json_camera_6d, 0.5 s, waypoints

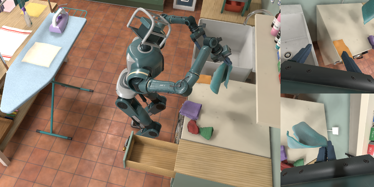R 539 -184 1665, 69 51 52, 72 -38 -59, 4. L 479 -366 2073, 54 81 22, -68 58 -45, 90. Base. Camera 2458, 0 -61 -79
{"right": {"position": [0.539, -0.184, 1.665], "rotation": [0.103, -0.776, 0.622, 0.718, -0.375, -0.587], "gripper": 0.004}, "left": {"position": [0.479, -0.366, 2.073], "rotation": [0.493, -0.088, -0.866, -0.683, 0.577, -0.448], "gripper": 0.090}, "base": [0.000, 0.000, 0.000]}

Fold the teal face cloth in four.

{"right": {"position": [0.539, -0.185, 1.665], "rotation": [0.102, -0.776, 0.622, 0.718, -0.375, -0.586], "gripper": 0.007}, "left": {"position": [0.479, -0.366, 2.073], "rotation": [0.493, -0.088, -0.866, -0.683, 0.577, -0.448], "gripper": 0.090}, "base": [0.000, 0.000, 0.000]}
